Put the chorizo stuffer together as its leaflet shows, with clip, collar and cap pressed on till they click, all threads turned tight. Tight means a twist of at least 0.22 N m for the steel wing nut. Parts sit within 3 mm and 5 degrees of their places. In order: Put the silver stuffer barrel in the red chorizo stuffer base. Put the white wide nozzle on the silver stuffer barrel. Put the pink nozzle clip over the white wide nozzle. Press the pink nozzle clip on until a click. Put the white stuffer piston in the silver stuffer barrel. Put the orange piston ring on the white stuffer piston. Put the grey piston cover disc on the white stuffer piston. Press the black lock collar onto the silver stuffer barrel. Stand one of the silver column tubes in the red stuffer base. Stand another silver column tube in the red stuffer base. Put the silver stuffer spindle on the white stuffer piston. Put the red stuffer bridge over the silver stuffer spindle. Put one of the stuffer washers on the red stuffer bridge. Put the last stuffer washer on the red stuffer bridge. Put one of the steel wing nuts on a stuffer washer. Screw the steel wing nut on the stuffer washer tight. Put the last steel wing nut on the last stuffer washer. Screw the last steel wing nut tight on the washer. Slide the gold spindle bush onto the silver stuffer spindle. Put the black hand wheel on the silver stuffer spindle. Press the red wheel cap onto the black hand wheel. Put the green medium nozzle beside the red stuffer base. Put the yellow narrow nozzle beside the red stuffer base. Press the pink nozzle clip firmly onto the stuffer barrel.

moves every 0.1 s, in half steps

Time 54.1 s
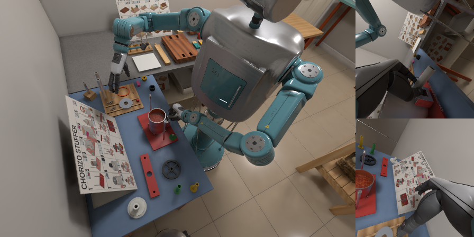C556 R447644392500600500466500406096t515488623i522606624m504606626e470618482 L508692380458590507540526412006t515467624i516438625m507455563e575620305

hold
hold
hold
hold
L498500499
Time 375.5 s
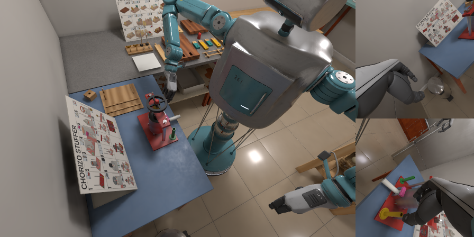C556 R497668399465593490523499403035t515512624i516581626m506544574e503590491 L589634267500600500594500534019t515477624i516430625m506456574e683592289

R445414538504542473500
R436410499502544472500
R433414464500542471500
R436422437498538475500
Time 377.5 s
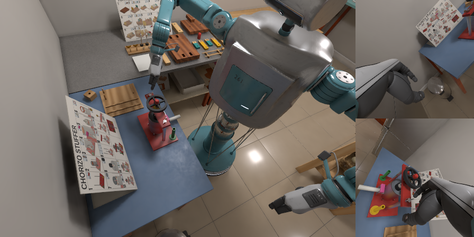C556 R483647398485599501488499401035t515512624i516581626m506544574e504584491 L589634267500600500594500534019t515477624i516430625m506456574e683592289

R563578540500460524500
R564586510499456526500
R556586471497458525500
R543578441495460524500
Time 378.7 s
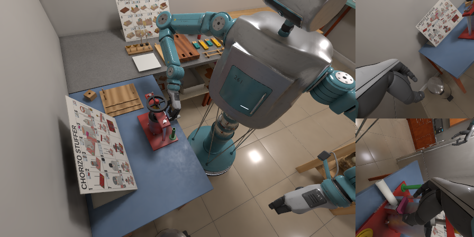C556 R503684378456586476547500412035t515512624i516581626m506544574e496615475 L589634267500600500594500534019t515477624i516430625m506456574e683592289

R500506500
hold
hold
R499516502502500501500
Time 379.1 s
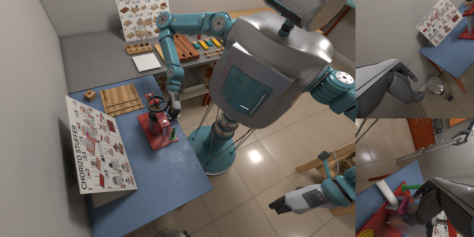C556 R503685378456586476547500412035t515512624i516581626m506544574e496616475 L589634267500600499594500534019t515477624i516430625m506456574e683592289

R499530502
R500532500
R502522496
R503512493
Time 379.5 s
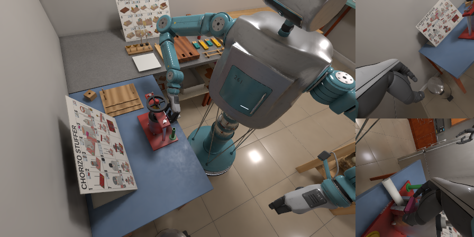C556 R503691378456587477547500412035t515512624i516581626m506544574e496619474 L589634267500600500594500534019t515477624i516430625m506456574e683592289

R505502489
R504500491
R503500493
R503500495
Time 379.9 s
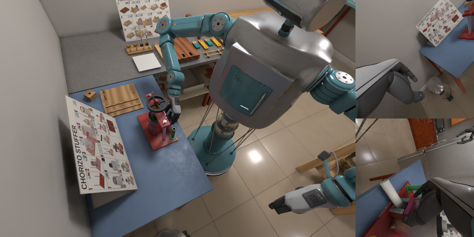C556 R504691376456587477547500412038t515510624i516581626m506544574e496620473 L589634267500600499594500534019t515477624i516430625m506456574e683592289

hold
Rt500504500
hold
Rt499505500
Rt499506500
hold
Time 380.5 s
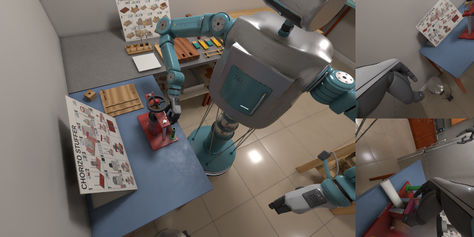C556 R504691376456587477547500412037t515510625i516581626m506544574e496621472 L589634267500600499594500534019t515477624i516430625m506456574e683592289

Rt500506500
R502500496
hold
Rt499505500
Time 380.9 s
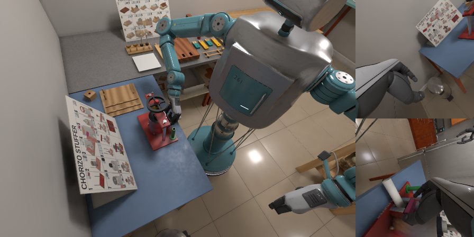C556 R504691376456587477547500412034t515513624i516581626m506544574e496621472 L589634267500600499594500534019t515477624i516430625m506456574e683592289

Rt499504499
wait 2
R496498509
R492496516t499503500
R491498514t499501500
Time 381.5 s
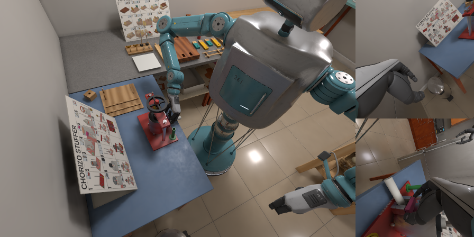C556 R503690378456586476547500412032t515516624i516581626m506544574e496619474 L589634267500600500594500534019t515477624i516430625m506456574e683592289

R497500505t500497501
hold
R500500500
hold
R499500502
R497500505500502500500
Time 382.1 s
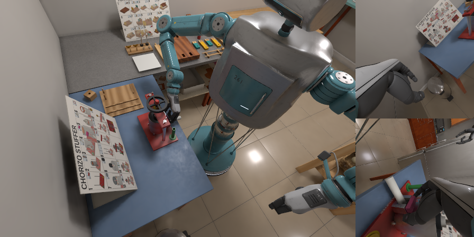C556 R503690378456587477547500412035t515513625i516581626m506544574e496619474 L589634267500600500594500534019t515477624i516430625m506456574e683592289

R497500507
R497500507i499500500
hold
Ri500497500
Ri500496500
hold
Ri500495500
hold
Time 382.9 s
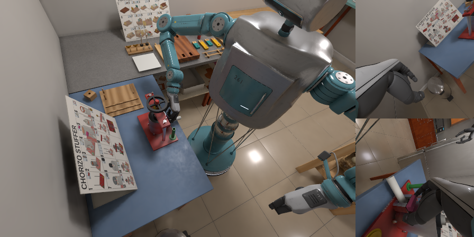C556 R502690379456587477547500412036t515513625i515584626m506544574e496618475 L589634267500600500594500534019t515477624i516430625m506456574e683592289

Ri500494500
R497502503498498499500i500494499
hold
R497500501500500500500
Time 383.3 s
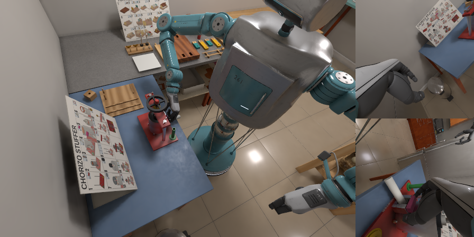C556 R502690379456587476547499412035t515513625i515580625m506544574e497618475 L589634267500600500594500534019t515477624i516430625m506456574e683592289

hold
hold
Ri500497500
R501500498t500505500i500499501
R503500493t500510500i500500501
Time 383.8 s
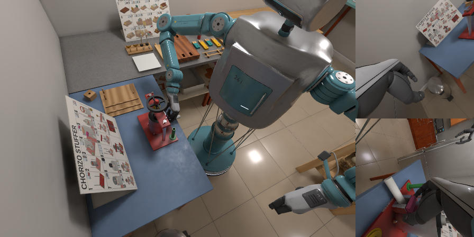C556 R502690379456587476547500412034t515514625i515580625m506544574e496618475 L589634267500600500594500534019t515477624i516430625m506456574e683592289

R506500492t500502499i500497500
Rt501506499i501489499m500500498
Rt501511498i501483498m500500497
Rt501514497i501484497m500500497
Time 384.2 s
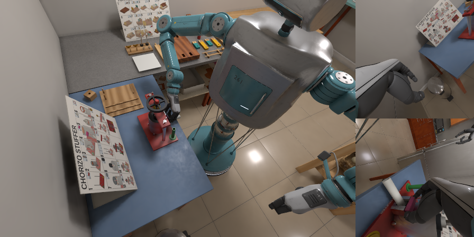C556 R503690378456587476547500412025t515519624i515574625m506544572e496619474 L589634267500600500594500534019t515477624i516430625m506456574e683592289

Rt501516497i501484497m500500497
Ri502484497m500500497
R500500500m500500497
Rm500500497
Rm500500497
hold
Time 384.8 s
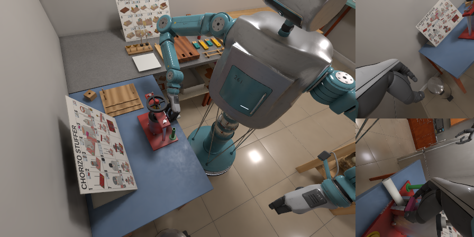C556 R503690378456587476547500412024t515520624i515573625m506544566e496619474 L589634267500600500594500534019t515477624i516430625m506456574e683592289

Rm500500497
hold
R501502498
R502502496503500499500m500501499
hold
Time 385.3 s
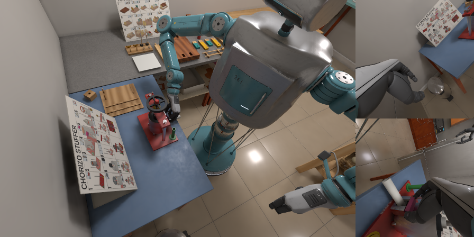C556 R503690378456587477547500412025t515519624i515573625m506545563e496619474 L589634267500600499594500534019t515477624i516430625m506456574e683592289

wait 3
R502500496
hold
hold
R505502494
R506502492497500501500
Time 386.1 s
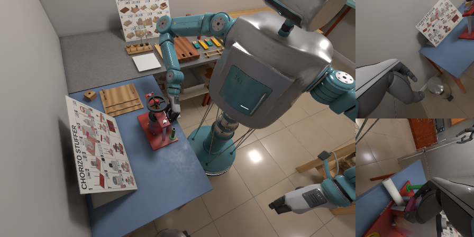C556 R503690377456587477547500412025t515519624i515572625m506545563e496619474 L589634267500600499594500534019t515477624i516430625m506456574e683592289

hold
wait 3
R500500500500500500500
hold
hold
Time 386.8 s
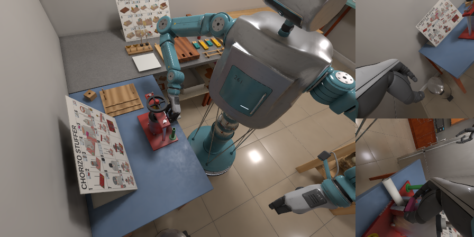C556 R503690377455586477546500411025t515518624i515572625m506545563e496620474 L589634267500600499594500534019t515477624i516430625m506456574e683592289

hold
R500500500
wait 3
R501502498t501515497i501489497
R503502497500498500500t500506499i500495499
Rt500499500i500501500
R501502498501498498500t500499500
R500502500t500499500i500502500
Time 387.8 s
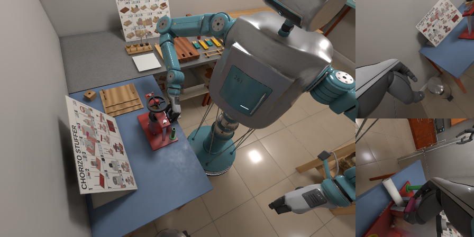C556 R504691377456587476547500412028t515516624i515573625m506545563e496620473 L589634267500600499594500534019t515477624i516430625m506456574e683592289

R499500502t500499500i500503500
Rt500497500i500505500m500500501
Rt500493500i500509500m500499505
Rt500495500m500498507
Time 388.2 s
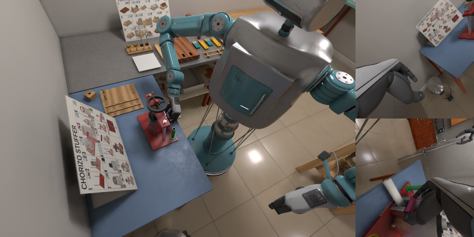C556 R504691377456587476548500412034t514512624i515579625m506545565e496620473 L589634267500600500594500534019t515477624i516430625m506456574e683592289

Rt501498500m500499507
Rm500500506
R497496501
R497486503
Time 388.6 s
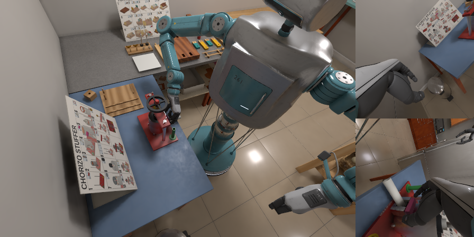C556 R503690377456587477547500412038t515510624i515583625m506543573e496619474 L589634267500600500594500534019t515477624i516430625m506456574e683592289

R497474503m500500501
R499464502m500500501
R500456504500502500500
R505450509
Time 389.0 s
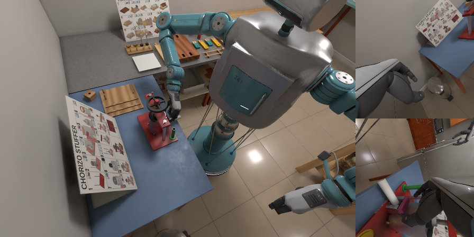C556 R503683378456587477547500412038t516510624i515583625m506544574e495615475 L589634267500600500594500534019t515477624i516430625m506456574e683592289

R500448529500510496500
R486444558503520488500
R474440580506528483500
R468436589505532480500
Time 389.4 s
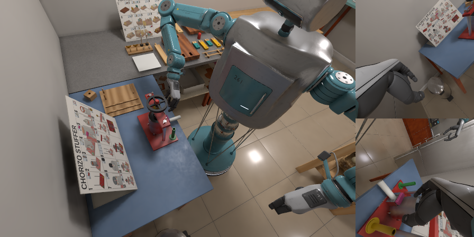C556 R501671389460590484536499407038t516510624i515583625m506544574e498601485 L589634267500600500594500534019t515477624i516430625m506456574e683592289

R464434582506536478500
R454426571505540474500
R442420539504544473500
R432416499502546472500
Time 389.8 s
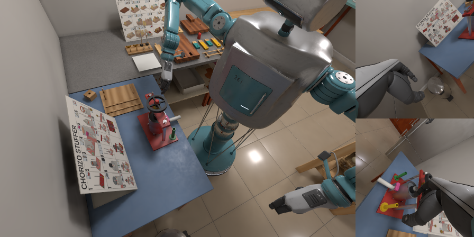C556 R492656404473596496507498400038t516510624i515583625m506544574e508579494 L589634267500600499594500534019t515477624i516430625m506456574e683592289

R432422462500542471500
R435430435498538475500
R441438427497534479500
R450446433498530481500
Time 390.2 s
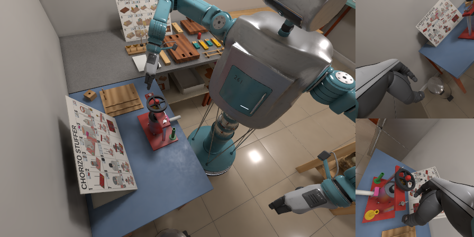C556 R479641393491600500479499402038t516510624i515583625m506544574e500591487 L589634267500600499594500534019t515477624i516430625m506456574e683592289

R461460447498522486500
R473474463499514493500e471540453
R484484477500510496500
R491490487
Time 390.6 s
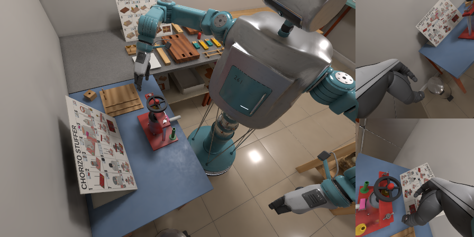C556 R473634384499600500467500406038t516510624i515583625m506544574e493601477 L589634267500600499594500534019t515477624i516430625m506456574e683593289

R494496493
hold
R500500500
hold
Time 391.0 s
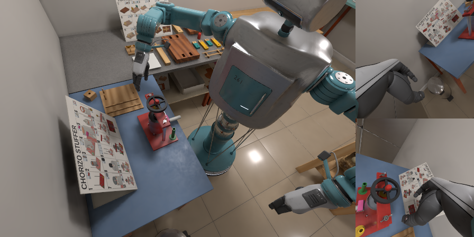C556 R472634383500600500466500406038t516510624i515583625m506544574e492602475 L589634267500600499594500534019t515477624i516430625m506456574e683593289

hold
hold
hold
hold
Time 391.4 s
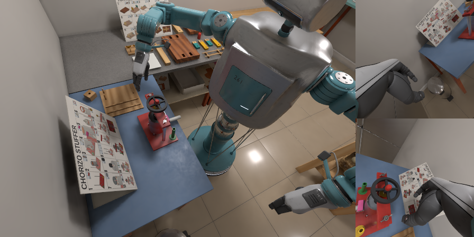C556 R472634383500600500466500406038t516510624i515583625m506544574e492602476 L589634267500600500594500534019t515477624i516430625m506456574e683593289

hold
hold
hold
hold
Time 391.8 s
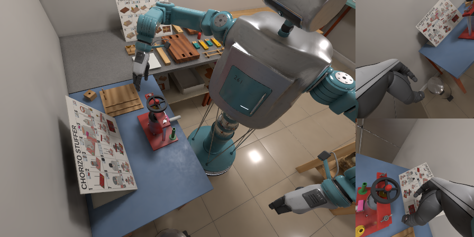C556 R472634383500600500466500406038t516510624i515583625m506544574e492602476 L589634267500600500594500534019t515477624i516430625m506456574e683593289

done
